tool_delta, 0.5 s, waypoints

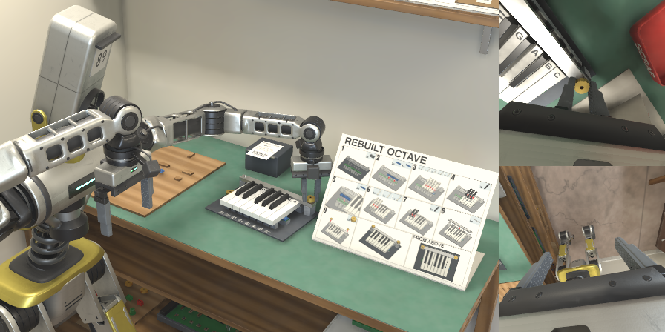R -221 692 1132, 0 100 0, -51 0 -86, 110. L 195 969 1702, 3 100 -4, 100 -3 7, 23. Base. Camera 1033, 1 46 89, 100 -2 0

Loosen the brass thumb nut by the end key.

R500500500 L500500500500500601515 B500500500
